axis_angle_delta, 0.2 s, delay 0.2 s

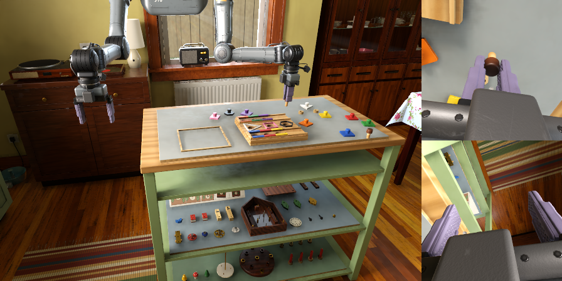R 596 -276 146, 0 0 -100, 0 -100 0, 94. L 291 522 97, 0 -1 -100, -99 -12 0, 20. Base. Camera 1576 74 542, -89 5 -45, 6 100 -1

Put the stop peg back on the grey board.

right position: 0.0 -0.1 0.0
left position: -0.5 0.4 -3.5; rotation: 0.88 0.44 0.14 0.3; gripper: 1.8
base: 0.0 0.0 0.0
